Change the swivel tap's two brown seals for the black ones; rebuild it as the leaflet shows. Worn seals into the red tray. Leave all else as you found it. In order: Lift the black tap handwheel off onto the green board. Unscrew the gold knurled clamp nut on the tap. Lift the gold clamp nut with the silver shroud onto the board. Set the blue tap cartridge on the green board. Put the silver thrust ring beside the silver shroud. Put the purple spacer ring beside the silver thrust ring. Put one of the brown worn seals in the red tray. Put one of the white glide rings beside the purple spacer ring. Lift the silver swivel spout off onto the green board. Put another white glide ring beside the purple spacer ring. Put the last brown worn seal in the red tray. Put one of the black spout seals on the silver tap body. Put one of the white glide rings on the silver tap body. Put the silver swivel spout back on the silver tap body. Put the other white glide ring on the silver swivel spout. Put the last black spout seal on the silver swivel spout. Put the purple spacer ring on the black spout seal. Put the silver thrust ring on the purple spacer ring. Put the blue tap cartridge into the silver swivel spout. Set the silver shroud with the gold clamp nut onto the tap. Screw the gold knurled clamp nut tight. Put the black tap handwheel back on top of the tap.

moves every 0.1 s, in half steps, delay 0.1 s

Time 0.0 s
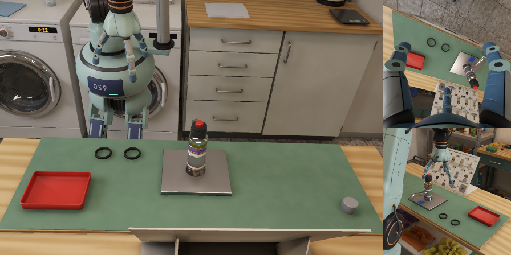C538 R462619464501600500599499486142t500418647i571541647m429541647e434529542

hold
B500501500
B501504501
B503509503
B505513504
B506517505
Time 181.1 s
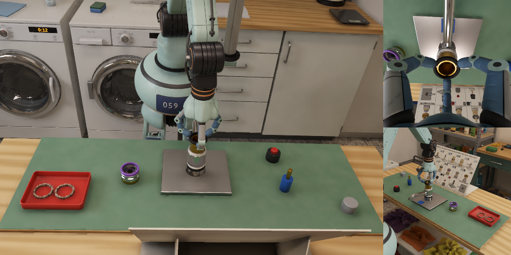C538 R515659432500600500590500457047t500468634i527515633m473515633e504538496

R500508500500462500500
R500516500500466500500
R500522500500470500500
R500526500500476500500
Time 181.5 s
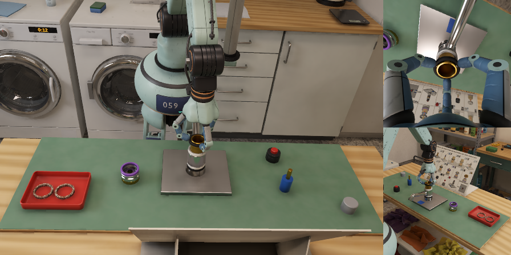C538 R515661432500600500599500484047t500468634i527515633m474515633e504539495

R502526501500484500500
R500520500500492500500
R500514500
R500508500
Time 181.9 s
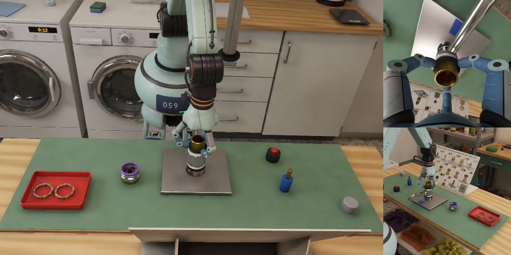C538 R515666432500600500600500497047t500468634i527515633m474515633e504541492

R500502500500500500500
hold
hold
Rt500502499i497498500m502498501
Rt500491508i507504508m492504509
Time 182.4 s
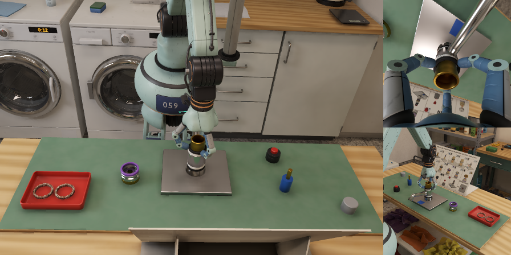C538 R515667432500600500600500497047t500468634i527515633m474515633e504541491

Rt500475514i525515515m474515515
Rt500462513i537522513m463522513
Rt500462505i534521505m465520505
hold
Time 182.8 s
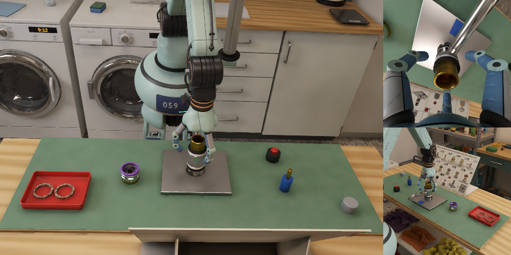C538 R515667432500600500600500497097t500444647i549528648m451528648e504541491

Rt500487498i510506498m490506498
hold
Rm499501499
R500494500t500512500i490494500m510494500
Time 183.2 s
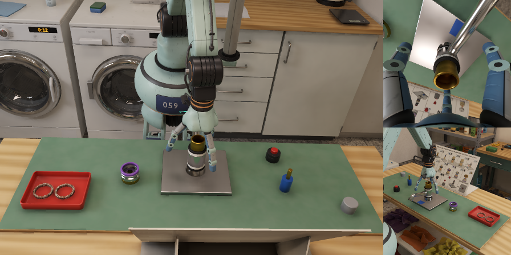C538 R515667432500600500600500497142t500419647i571541647m429541647e504541491

R500480500t500513500
R500464500t500511499i491495499m509495499
R499448502t500507499i492495499m508495499
R500440500t500505500i491495500m509495500
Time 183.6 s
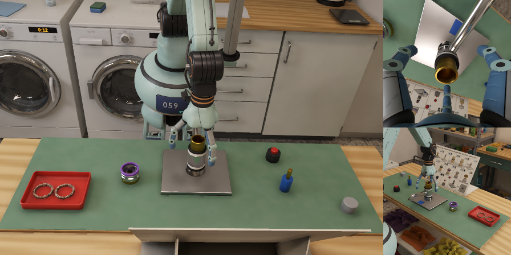C538 R515663432500600500600500497124t500431647i561535647m439535647e504540494

R496440499500502500500t500505500i490494500m510494500
R482454496500508500500t500506500i490494500m510494500
R460476493502512501500t500507500i490494500m510495500
R438498490502516501500t500508500i490494500m510495500
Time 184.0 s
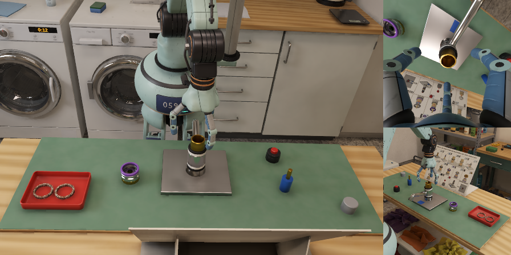C538 R513651431500600499600500494102t500438647i550529647m450529647e502535501

R420518486500520500500t500508500i490494500m510494500
R410530485500522500500t500508500i491495500m509494500
R408538484500524500500t500508500i496498500m504497500
R413540483500524500500t500508500i496498500m504498500
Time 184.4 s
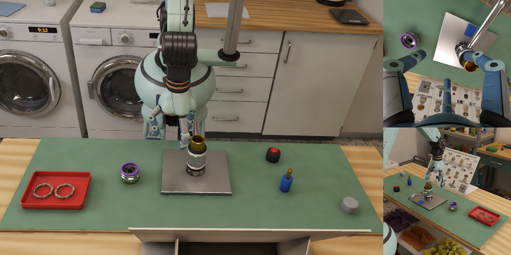C538 R496653429500600500598500480078t500447647i538522647m462522647e497537497

R413540483499524502500t500501500
R417542485499522502500t500503499i492495498m508496498
R424546487499522502500t500505500i499499500m501499500
R438544490499518502500t500505500m499500500
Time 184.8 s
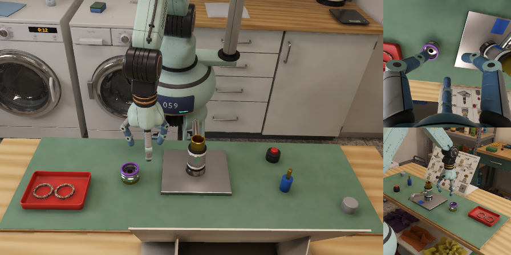C538 R477662425501600501593500463068t500453646i534520647m466520647e489542490

R460538495499514502500t500504501
R476530496499510502500t500503500
R488522498499506502500i501501500
R496514499
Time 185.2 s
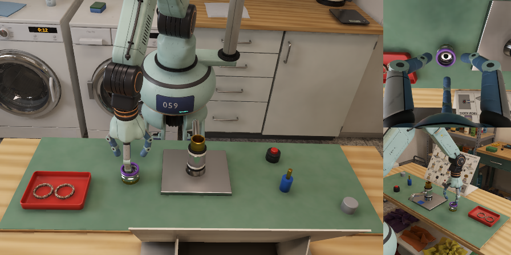C538 R467671424500600501588500452064t500459647i534519647m466519647e484548484

R500510500500502500500
R500506500
R500502500
hold
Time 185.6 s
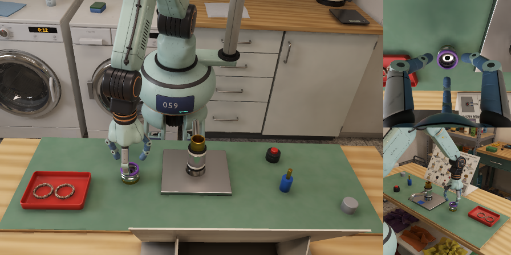C538 R466673424500600501587500451064t500460646i535520647m465520647e484549483

hold
R502508501
R502518501
R502524501
R502526501
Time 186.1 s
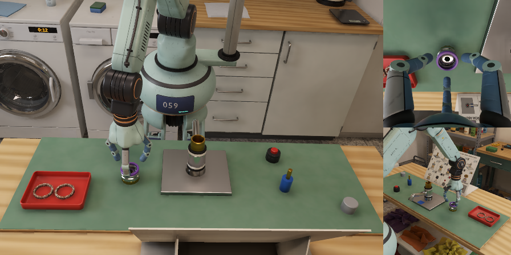C538 R466675424500600500587500451064t500460646i535520647m465520647e484550482

R500522500
R500514500
hold
R500502500
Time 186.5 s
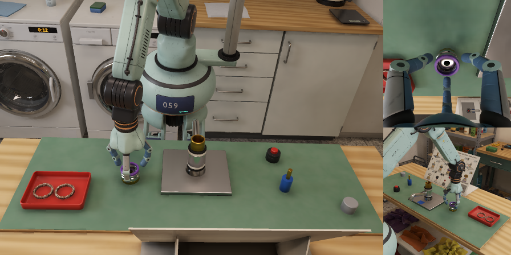C538 R467680424500600501587500451064t500460646i535520647m465520647e483552480

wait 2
Rt500505500i495497500m504498500
hold
Rm504498500
Rt500505500i495497500m504498500
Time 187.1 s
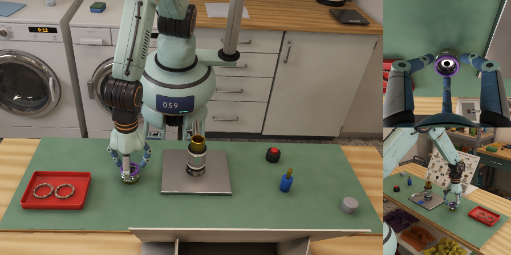C538 R467680424500600500587500451057t500464646i532518647m468518647e483552480

Ri495497500m504498500
Rt500504500i495497500m504498500
Rt500501500i498499500m501499500
Rt500504499i494497498m506497498
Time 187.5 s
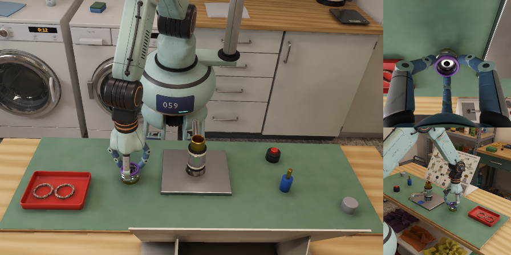C538 R467680424500600500587500451050t500467647i528516647m471517647e483552480

Rt500506498i492496497m508496497
hold
R500496500i493496497m507496498
R500488500t500505499
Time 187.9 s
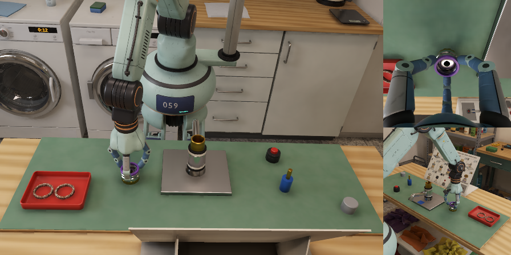C538 R467680424500600500587500451048t500468646i527516647m472516646e483552480

R502472501500502500500i494496498
R506452500500506500500
R522436503500512500500
R546426509500518500500
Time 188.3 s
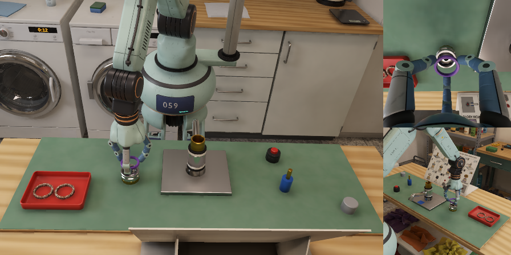C538 R468672424500600500585500448048t500468647i527516646m471516646e484549483

R570430513500520500500
R585442516500520500500
R594452517500522500500
R597458518500522500500
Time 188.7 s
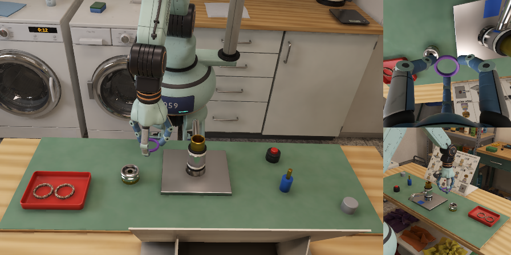C538 R481659426500600500578500437048t500468647i527516646m472516646e491540493

R597464518501520498500
R597468518501520498500
R586480514503518499500
R566494511501514498500
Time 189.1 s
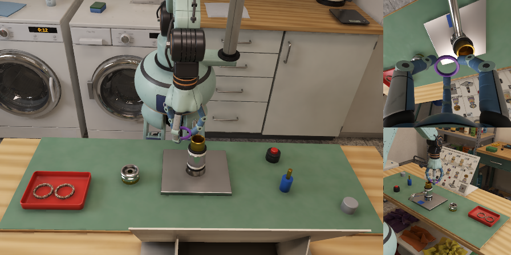C538 R505650431499600500565500424048t500468647i527516646m472516646e499535500

R546506507501510498500
R526512504501506498500
R513514500500504500500
R504512499
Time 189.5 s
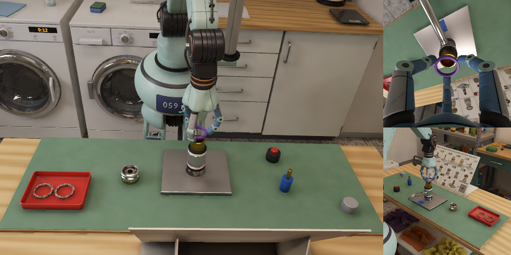C538 R514651432500600500560500420048t500468647i527516646m472516646e503535500

hold
R499502502501500498500
hold
hold
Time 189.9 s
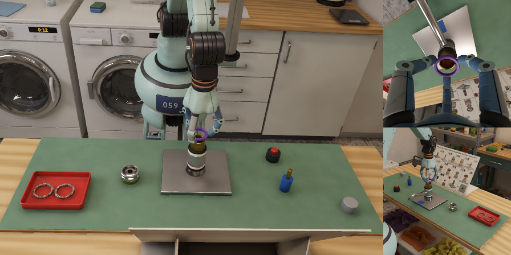C538 R514653432500600500559500419048t500468647i527516646m472516646e503536499

hold
R501506498
R499512497500498500500
R499514497500484500500i495495498m506497498
R501510498500468500500
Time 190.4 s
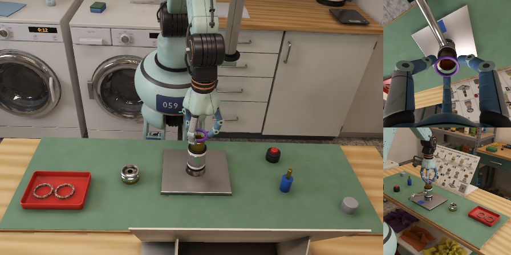C538 R514654432500600500560500420048t500468647i527516646m472516646e503536498

R502508501500462500500
R502506501500462500500
R500504500500462500500
R500504500500462500500
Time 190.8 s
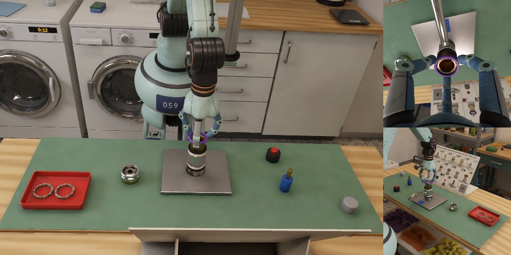C538 R515656432500600500579500438048t500468647i527515646m472516646e503537497

R499506502500464500500
R499506502500462500500
R500506500500462500500
R500508500500462500500
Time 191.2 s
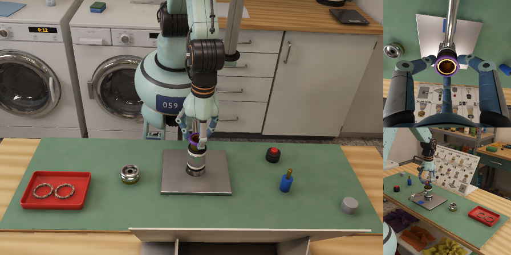C538 R514657432500600500593500463048t500468647i527515646m472516646e503537497

R500512500500466500500t500506498i494497498m505496499
R500516500500468500500
R500518500500476500500
R500518500500484500500
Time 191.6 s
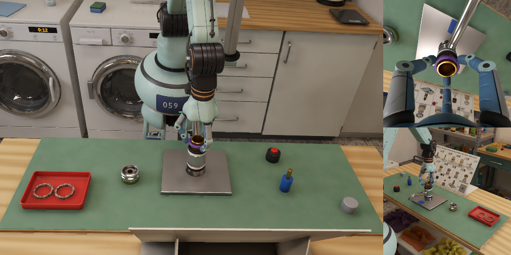C538 R514660432500600500599500490048t500468646i527515646m471516646e504538496

R500516500
R500510500
R500504500
R500502500
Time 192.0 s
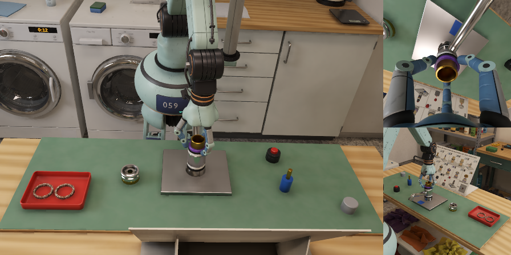C538 R514663432500600500600500497048t500468646i527516646m471516646e504540494

hold
hold
Rt500503499i497498499m503498499
Rt500500501i499500500m501500500
Rt500498500i502501500m498501500
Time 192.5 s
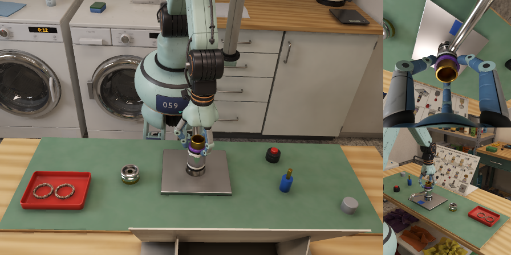C538 R514663432500600500600500497048t500468646i527516646m471516646e504540494

Rt500496500i504502500m496502500
Rt500495499i504502500m496502500
Ri504502500
Rt500498500
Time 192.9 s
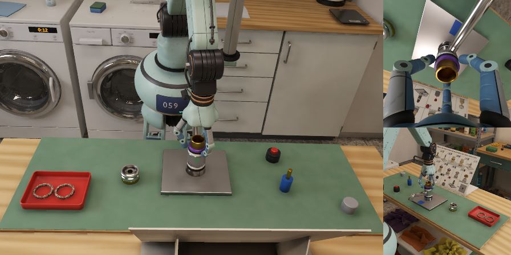C538 R514663432500600500600500497056t500464646i530518646m468518647e504540494

Ri502501500
Rm500501500
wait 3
R500486500t500498500i502501500m498501500
R500468500
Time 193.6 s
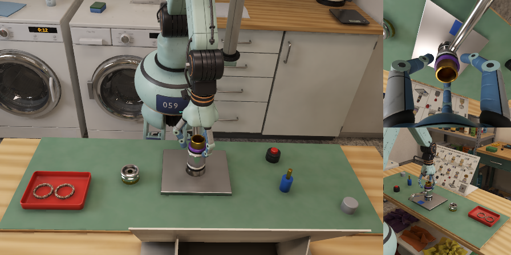C538 R514663432500600500600500497060t500462646i533519647m467519647e504540494

R500450500
R498442499
R484452499500506500500
R464472494500512500500
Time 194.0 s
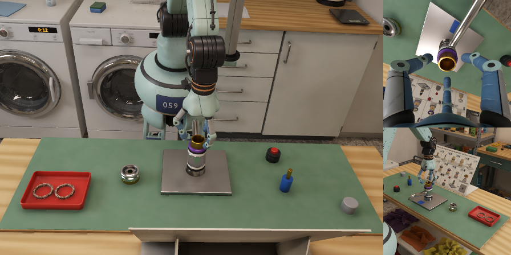C538 R514653432500600500600500497064t500460646i535520647m465520647e503536499

R439498488500518500500
R419520483500520500500
R408536484500522500500
R406542483500524500500
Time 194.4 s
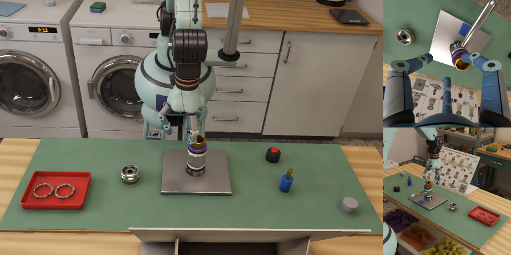C538 R502652430500600500599500485064t500460646i535520647m465520647e499536499

R408544484500526500500
R410546485501526503500
R417550485499524502500
R424552487499522502500
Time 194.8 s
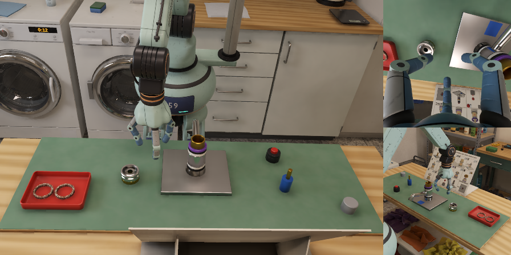C538 R481662426500600501594500466064t500460646i535520647m465520647e491542491

R442546491499518502500
R462540494499512502500
R480530496500508500500
R490520499500506500500
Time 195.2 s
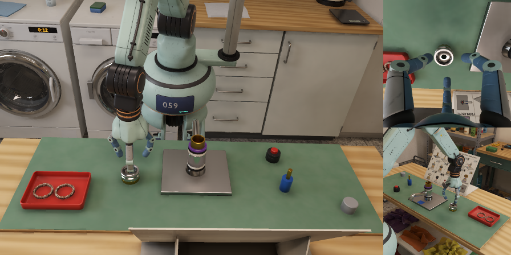C538 R468672424500600501589500454064t500460646i535520647m465520647e485548484

R496512501
R500508500499502502500
hold
R502502501
